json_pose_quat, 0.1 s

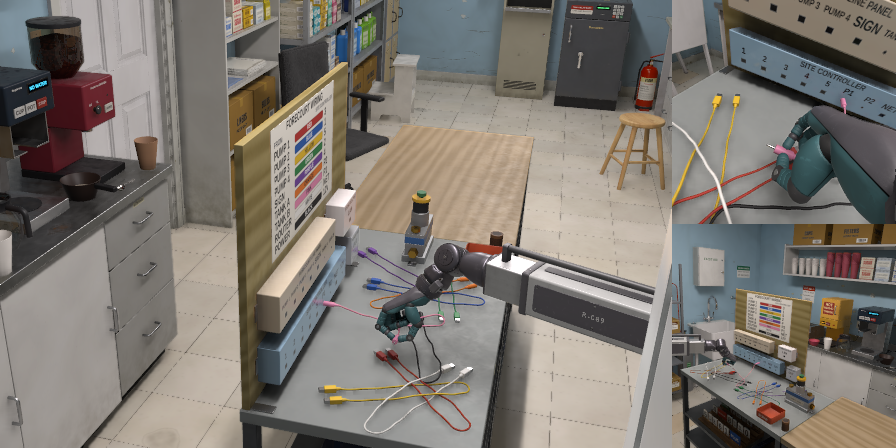R 652 -160 61, -4 34 -94, 99 -8 -7, 0, tips 17 37 105, 19 56 103, 7 33 70, -8 29 65, -17 31 57. Base. Camera 385 1384 1028, 24 -89 -40, -96 -27 2
{"arm": {"position": [0.652, -0.160, 0.061], "rotation": [0.141, -0.728, -0.663, -0.103], "gripper": 0.000, "thumb": [0.017, 0.037, 0.105], "index": [0.019, 0.056, 0.103], "middle": [0.007, 0.033, 0.070], "ring": [-0.008, 0.029, 0.065], "little": [-0.017, 0.031, 0.057]}, "base": [0.000, 0.000, 0.000]}

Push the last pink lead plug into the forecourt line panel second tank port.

{"arm": {"position": [0.666, -0.179, 0.073], "rotation": [0.138, -0.776, -0.604, -0.119], "thumb": [0.020, 0.055, 0.090], "index": [0.023, 0.041, 0.092], "middle": [0.007, 0.032, 0.070], "ring": [-0.008, 0.029, 0.064]}}
